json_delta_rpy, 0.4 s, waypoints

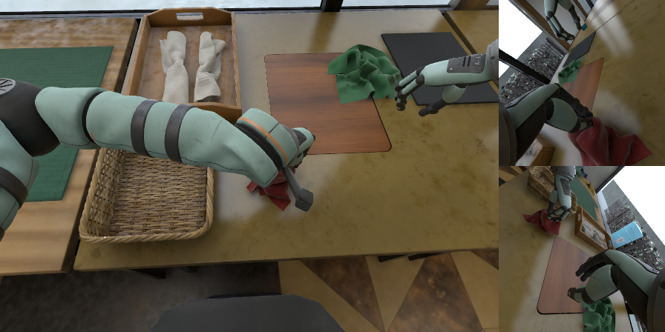R 494 -320 153, 8 -4 -100, 50 87 0, 23, tips 13 21 104, 18 57 105, 3 57 105. L 435 -108 76, 6 -5 -100, -74 66 -8, 0, tips 10 -29 105, 19 -37 104, 4 -40 105. Base. Head -3 46. Camera 206 -6 482, 48 -3 -88, -5 -100 1

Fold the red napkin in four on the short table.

{"right": {"position": {"x": 0.0, "y": 0.2, "z": 0.0}, "thumb": {"thumb_x": -0.1, "thumb_y": 0.1, "thumb_z": 0.0}, "index": {"index_x": 0.0, "index_y": -0.1, "index_z": 0.0}, "middle": {"middle_x": 0.0, "middle_y": 0.4, "middle_z": 0.1}}, "left": {"position": {"x": -1.5, "y": -21.6, "z": -15.3}, "rotation": {"roll": -0.1, "pitch": 0.0, "yaw": 0.0}, "thumb": {"thumb_x": 4.0, "thumb_y": -17.2, "thumb_z": -5.9}, "index": {"index_x": -2.2, "index_y": 5.6, "index_z": -2.8}, "middle": {"middle_x": -0.2, "middle_y": 4.2, "middle_z": -1.9}}, "base": {"forward": 0.0, "left": -0.2, "turn_left": 0.0}}
